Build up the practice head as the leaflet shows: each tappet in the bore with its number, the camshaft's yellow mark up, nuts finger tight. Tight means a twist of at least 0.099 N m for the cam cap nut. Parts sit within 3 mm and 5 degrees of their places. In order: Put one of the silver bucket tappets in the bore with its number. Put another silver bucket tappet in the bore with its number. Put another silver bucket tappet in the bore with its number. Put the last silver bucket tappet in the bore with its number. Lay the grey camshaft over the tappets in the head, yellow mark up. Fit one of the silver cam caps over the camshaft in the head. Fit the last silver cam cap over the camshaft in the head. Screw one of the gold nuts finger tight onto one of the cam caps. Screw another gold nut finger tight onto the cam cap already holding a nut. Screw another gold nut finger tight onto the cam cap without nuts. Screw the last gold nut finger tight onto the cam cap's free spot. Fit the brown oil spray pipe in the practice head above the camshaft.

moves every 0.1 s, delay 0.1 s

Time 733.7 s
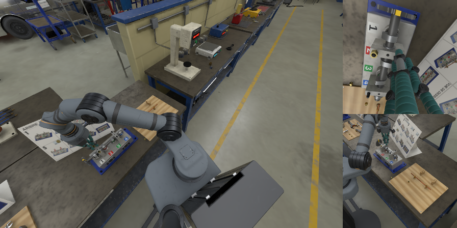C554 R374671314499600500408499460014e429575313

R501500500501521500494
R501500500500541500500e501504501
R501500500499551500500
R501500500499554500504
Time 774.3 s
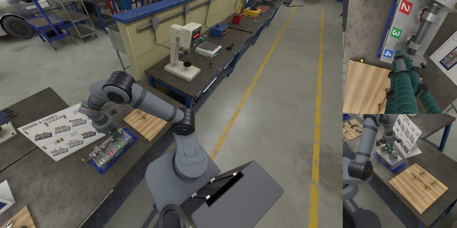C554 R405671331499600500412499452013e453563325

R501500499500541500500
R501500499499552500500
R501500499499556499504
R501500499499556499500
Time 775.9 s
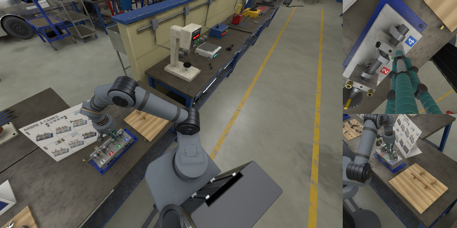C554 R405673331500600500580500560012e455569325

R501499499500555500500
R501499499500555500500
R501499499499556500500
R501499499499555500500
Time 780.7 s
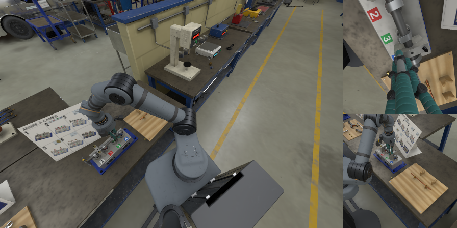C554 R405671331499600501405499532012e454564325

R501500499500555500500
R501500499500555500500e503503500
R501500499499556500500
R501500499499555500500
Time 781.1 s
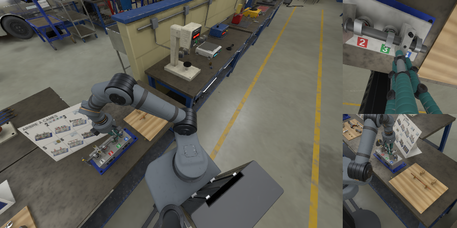C554 R405672331499600501469499595012e455565325

R501500499500555500500
R501500499500555500500
R501500499499556500500e504504501
R501499499499556500500
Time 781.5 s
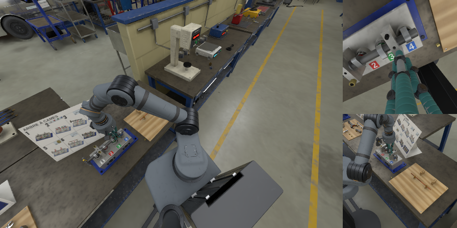C554 R405672331499600501540500592012e455566325

R501499499500555500500
R501499499500555500500
R501499499500555500500
R501499499500555500500
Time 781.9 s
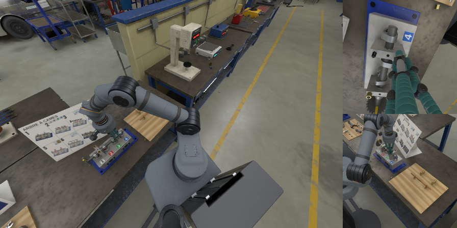C554 R405672331499600500598501522012e456567325

R501499499500555500500e503506500
R501499499500555500500
R501499499499555500500
R501499499499555500500
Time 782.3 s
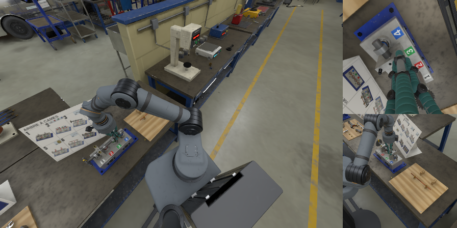C554 R405673331499600501582501443012e457570325

R501499499500555500500
R501499499500552500500
R501499499500533500500
hold
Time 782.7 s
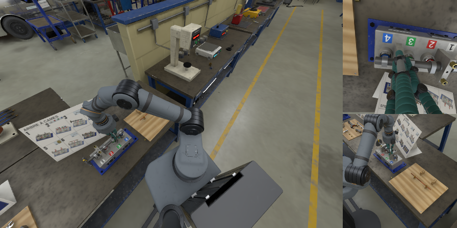C554 R405673331499600500515501401012e457571325

hold
hold
R501499499500499499510
R501499499500494499507
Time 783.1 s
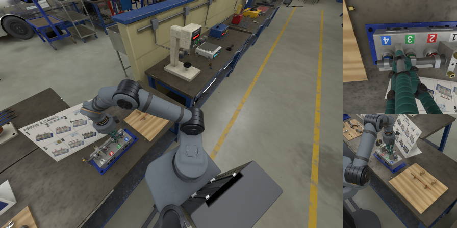C554 R405673331499600500505501400012e458571325

R501499499500475500500
R500500500500455500500
R500500501500446500500
R499500501500446500500e500500501
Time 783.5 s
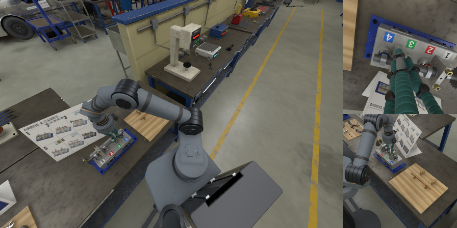C554 R405673331500600500549501413019e456570325

R500500500500445500500
R501500499500445500500
R500500500500445500500
R499500500500445500500
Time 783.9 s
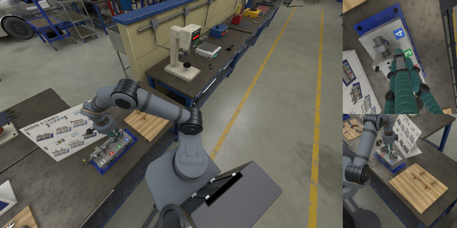C554 R405673331499600500594501467019e456570325

R500500500500445500500
R500499500500445500500
R500500500500446500500
R500500500500445500500e500500500
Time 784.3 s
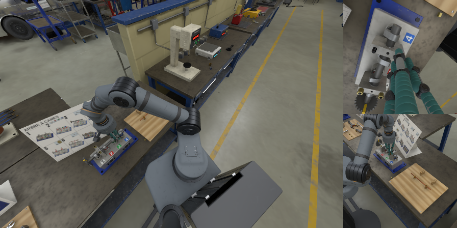C554 R405673331499600500588501547019e455568325

R500500500500445500500
R500500501500445499500
R499499500500445500500
R500500500500445500500
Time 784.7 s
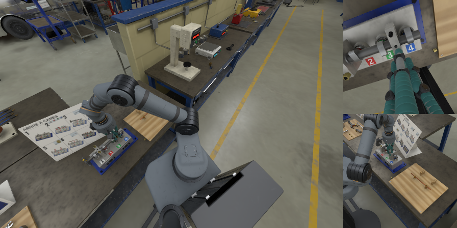C554 R405672331499600500515500599019e455566325

R501500500500445500500
R500500500500446500500
R500500500500446500500
R500500500501445500500e500501499
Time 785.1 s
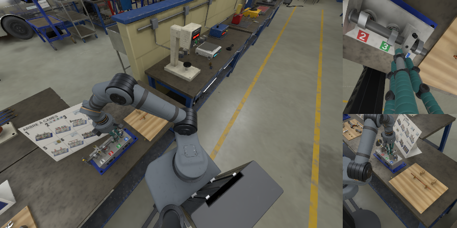C554 R405672331499600500446500584019e454565325

R500500500501445500500
R500500500500445500500
R500501500500445500500
R499500500500447500481
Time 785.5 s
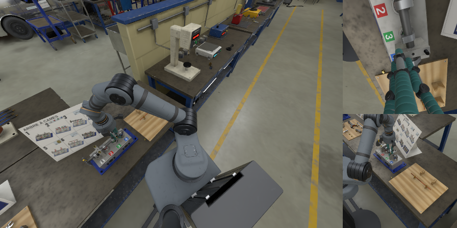C554 R405672331499600500400499506019e454565325

R500500500500455500500
R501500500500467500500
R501500500500494500500
R501500499500521499500
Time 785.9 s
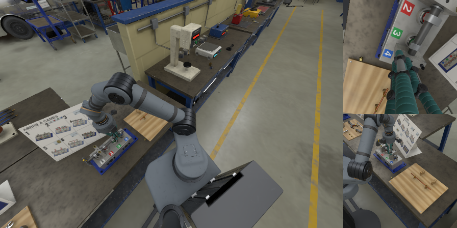C554 R405672331499600500412499452013e453564325

R501500499500540499500
R501500499500551500500e502505500
R501500499500555500500
R501500499500555500500
